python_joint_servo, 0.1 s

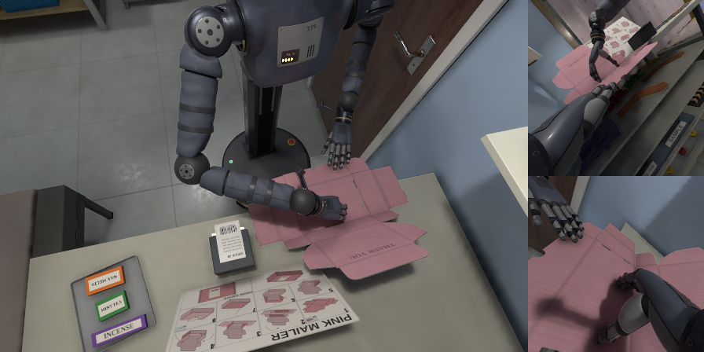R joints 45 28 -68 91 68 -53 -29, 478 -8 835, 2 2 -100, 20 98 3, 94, tips 15 -10 124, 21 100 126, 4 98 124, -12 101 122, -28 100 105. L joints -40 36 -23 112 44 4 -32, 270 145 755, 40 -26 -88, -73 48 -48, 29, tips 55 -104 74, 27 -143 97, 4 -154 102, -18 -145 97, -40 -122 86. Torso joints 759. Base. Camera 634 -320 1739, -35 17 -92, 36 93 4
right.servo_j([0.777, 0.493, -1.190, 1.591, 1.189, -0.919, -0.507])
right.gripper.move(0.094)
right.move_thumb(0.015, -0.010, 0.124)
right.move_index(0.021, 0.100, 0.126)
right.move_middle(0.004, 0.098, 0.124)
right.move_ring(-0.012, 0.101, 0.122)
right.move_little(-0.028, 0.100, 0.105)
left.servo_j([-0.693, 0.622, -0.403, 1.961, 0.763, 0.070, -0.561])
left.gripper.move(0.029)
left.move_thumb(0.055, -0.104, 0.074)
left.move_index(0.027, -0.143, 0.097)
left.move_middle(0.004, -0.154, 0.102)
left.move_ring(-0.018, -0.145, 0.097)
left.move_little(-0.040, -0.122, 0.086)
torso.move(0.759)
base.move(0.000, 0.000, 0.000)

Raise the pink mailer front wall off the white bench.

right.servo_j([0.768, 0.482, -1.203, 1.554, 1.195, -0.920, -0.528])
right.gripper.move(0.091)
right.move_thumb(0.015, -0.005, 0.125)
right.move_index(0.022, 0.100, 0.125)
right.move_middle(0.005, 0.102, 0.126)
left.servo_j([-0.732, 0.586, -0.327, 2.038, 0.757, -0.041, -0.566])
left.gripper.move(0.028)
left.move_middle(0.004, -0.150, 0.105)
left.move_ring(-0.018, -0.140, 0.102)
left.move_little(-0.040, -0.123, 0.086)
torso.move(0.758)
